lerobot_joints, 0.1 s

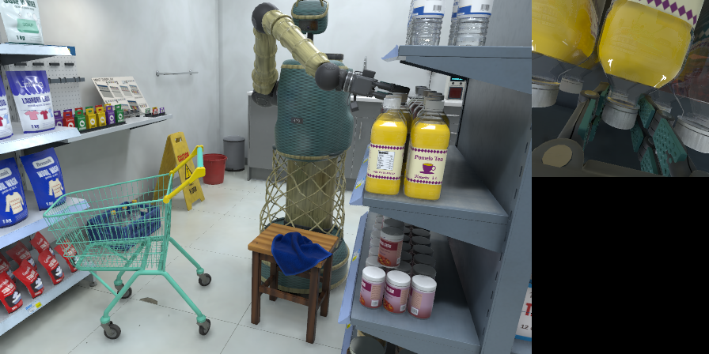R joints 133 -14 42 78 -99 43 59, 710 490 1107, -8 98 -20, -100 -8 0, 40. Torso joints 491. Base. Camera 1953 557 1195, -89 -36 -29, -38 92 2
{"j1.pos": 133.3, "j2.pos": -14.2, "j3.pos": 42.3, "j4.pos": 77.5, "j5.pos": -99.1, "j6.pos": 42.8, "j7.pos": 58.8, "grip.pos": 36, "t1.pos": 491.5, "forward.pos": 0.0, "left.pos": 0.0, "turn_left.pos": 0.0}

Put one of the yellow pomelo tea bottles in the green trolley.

{"j1.pos": 133.6, "j2.pos": -14.4, "j3.pos": 42.0, "j4.pos": 77.4, "j5.pos": -99.5, "j6.pos": 42.9, "j7.pos": 59.3, "grip.pos": 27, "t1.pos": 491.4, "forward.pos": 0.0, "left.pos": 0.0, "turn_left.pos": 0.0}
